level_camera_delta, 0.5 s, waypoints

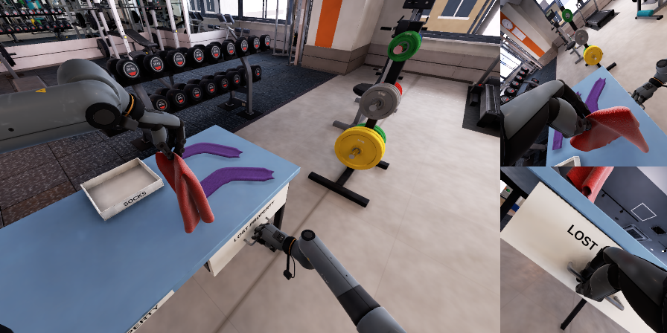R 31 751 413, -48 79 37, -63 -61 49, 0, tips 17 39 124, 24 58 127, 6 51 125, -13 52 121. L -196 311 412, 0 100 0, -60 0 -80, 4, tips 15 -34 124, 24 -53 125, 6 -55 127, -13 -47 121. Base. Camera 1403, 0 66 75, 100 0 0

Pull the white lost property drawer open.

R577503433500500500500t504533482i498470487m500489493r500494499 L502499499500500500496t507461481i498522489m500517491r500500500 B500500500
